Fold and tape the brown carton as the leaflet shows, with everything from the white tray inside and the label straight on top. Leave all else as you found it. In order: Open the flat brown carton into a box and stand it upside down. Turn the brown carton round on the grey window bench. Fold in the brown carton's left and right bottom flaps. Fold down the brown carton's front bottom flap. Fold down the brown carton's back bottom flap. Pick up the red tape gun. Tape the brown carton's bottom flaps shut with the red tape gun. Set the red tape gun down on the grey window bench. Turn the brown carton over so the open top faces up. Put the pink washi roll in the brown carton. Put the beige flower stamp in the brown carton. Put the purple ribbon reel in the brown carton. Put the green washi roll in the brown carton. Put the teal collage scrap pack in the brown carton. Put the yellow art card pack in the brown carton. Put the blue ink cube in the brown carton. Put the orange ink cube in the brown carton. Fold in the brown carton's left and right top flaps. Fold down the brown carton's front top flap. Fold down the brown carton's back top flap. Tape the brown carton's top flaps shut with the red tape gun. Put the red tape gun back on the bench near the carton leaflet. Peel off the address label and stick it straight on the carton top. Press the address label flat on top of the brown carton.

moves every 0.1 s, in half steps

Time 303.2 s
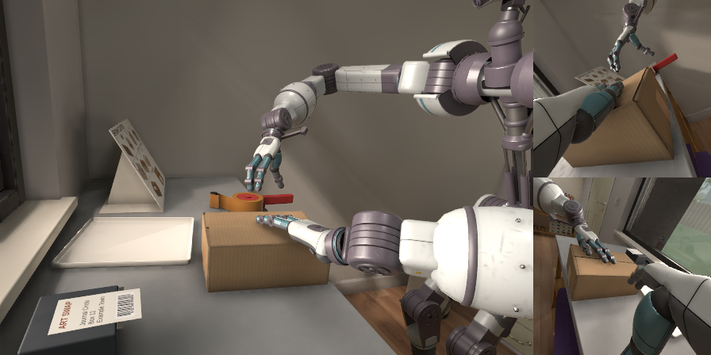C514 R505566487509596475457482412119t522466640i530650640m506650641e562477612 L520589408474590534554543428034t569371592i538323619m506310626e647533326

R507508568500464507500 Lt501501501m499507508
R509512571502462506500 Li499505506m498507507
R508510570500462507500 Lt501501501m498507507
R507510568502462509500 Lt503502501
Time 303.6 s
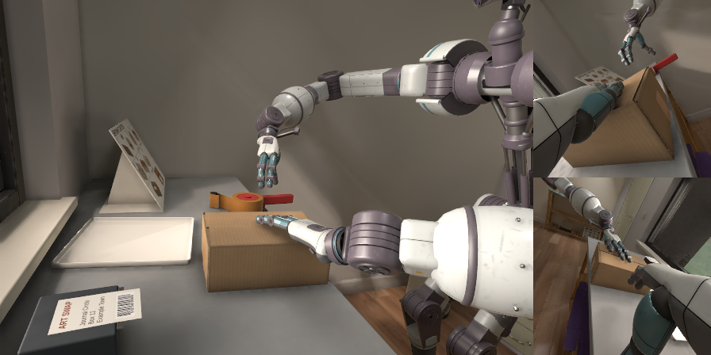C514 R508568502509597478483480403119t522466640i530650640m506650641e570482619 L520589408474590534555543428034t570371592i538323619m506310625e647533326

R508514570503462508500 Lt504502501m498508508
R508516570503462508500e513500510
R506522571503464508500e508498507
R506526571503464508500
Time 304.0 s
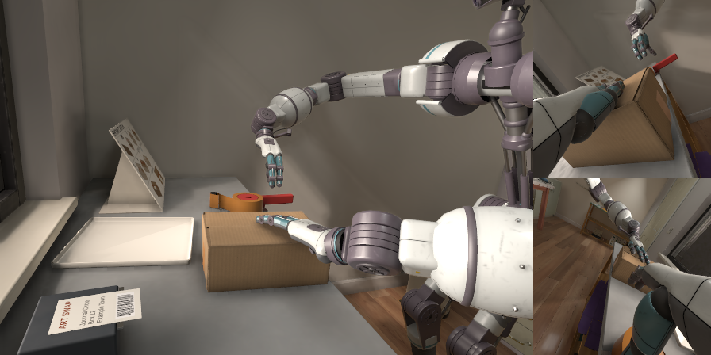C514 R510571517507598481511480403119t522466640i530650640m506650641e574483622 L520589408474590534554543428034t571372592i538323620m506310625e647533326

R509534571505462506500
R508538570505462506500
R505530546504474505500
R499514518 Lt501501501
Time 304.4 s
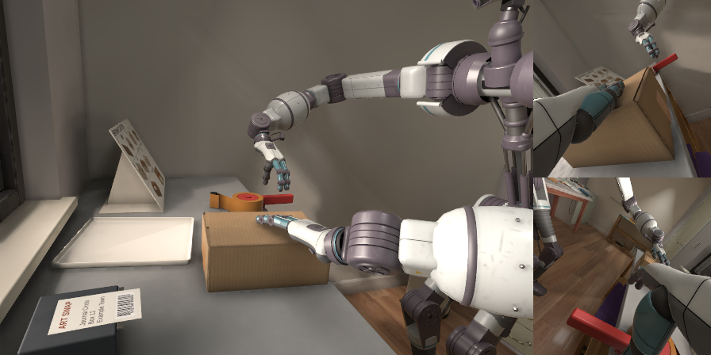C514 R511577529506598483532482407119t522466640i530650640m506650641e575485623 L519589408474590534554543428034t571372592i538323620m506310626e647533326

hold
R499502498
hold
hold
Li499505505
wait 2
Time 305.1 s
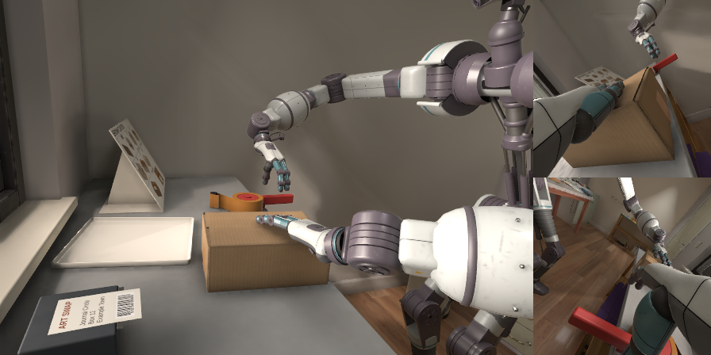C514 R511577529506599484532483407119t522466640i530650640m506650641e575485623 L520589408474590534554543428034t571372592i538323619m506310625e647533326

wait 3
R497506500t500499499i500501500
R498524501t500503501i500497503m500496503
R502546503502498499500t500507504i500493506m500493506 Lm498507509
R502558503t500510506i500490507m500490507e485512487 Lt501501501
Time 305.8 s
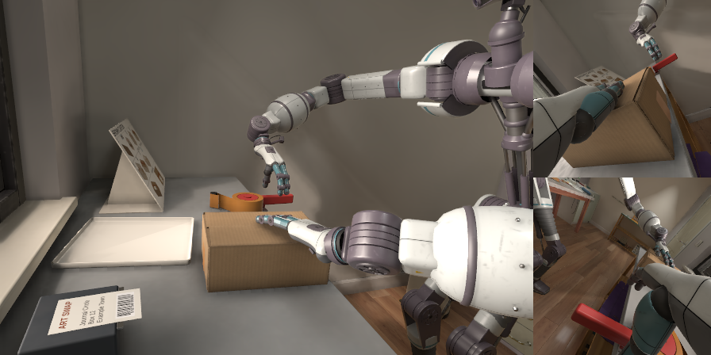C514 R512581530507599485533484407119t522468641i530647643m506647644e574486622 L520589408474590534554543428035t570372592i538323619m506310625e647533326

R500560503t500508505i500489507m500489507e485512487 Lt500501501
R498558501t500505503i500489507m500489507e485516487 Lt500500501m498507508
R500560500t500504502i500489506m500489506e483520485 Lt499500501
R499558498t500505503i500489505m500489504 Lt499500501m498508508
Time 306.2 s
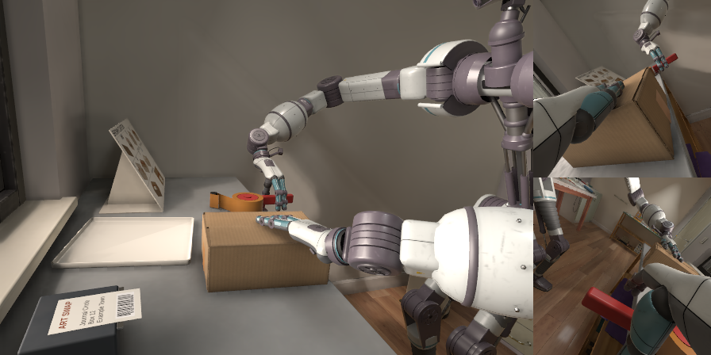C514 R512594530507599485533484407119t521477647i529633652m506633653e570490619 L520589408474590534554543428034t570371592i537323619m506310626e647533326

R500560500t500507504i500489503m500489501 Lt501501501m498507507
R500560500t500508504i500491501m500489500
R498554501t500509504i500492500m500490500 Lm499506506
R499534498t500510503i500492500m500490500 Lm499507507
